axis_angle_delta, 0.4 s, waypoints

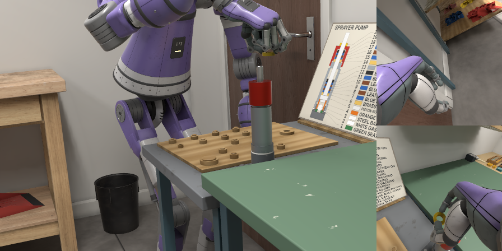R 638 -202 1022, -6 34 -94, 98 19 0, 12, tips 17 27 107, 18 64 108, 6 45 63, -10 43 56. L 197 276 435, 0 0 -100, -100 1 0, 34, tips 15 -22 124, 21 -72 125, 4 -71 126, -12 -72 122. Base. Camera 1365 -990 1121, -78 59 -22, 62 78 -7

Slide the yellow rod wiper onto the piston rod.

right position: 1.6 -6.0 -0.7; rotation: -0.90 0.30 -0.32 0.1; gripper: 0.0; thumb: 0.0 0.5 -0.3; index: 0.1 -0.7 -0.3; middle: 0.0 0.0 0.0; ring: 0.0 -0.1 0.1
left position: 0.0 0.0 0.0; gripper: 3.4; thumb: 0.0 0.0 0.0; index: 0.0 0.1 0.0; middle: 0.0 0.0 0.0; ring: 0.0 0.0 0.0
base: 0.0 0.0 0.0
